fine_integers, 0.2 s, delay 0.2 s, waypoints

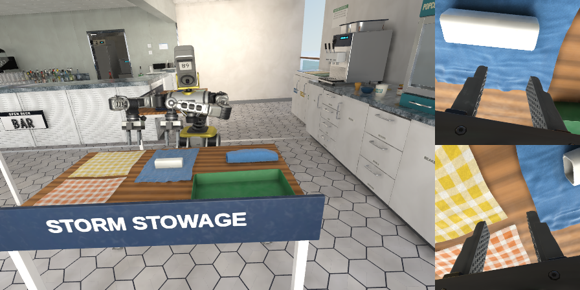R 520 -188 941, 26 0 -97, -1 100 0, 45. L 517 31 942, 26 0 -97, -1 100 0, 47. Base. Camera 1585 490 1377, -91 -18 -38, -18 98 -6
51976,-18771,94115,-169,28832,25,4471,51686,3125,94174,-195,28822,-10,4663,0,0,0

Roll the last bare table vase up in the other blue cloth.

51937,-18799,94139,-380,28782,76,4471,51634,3045,94276,-96,28790,7,4664,5551,423,1363
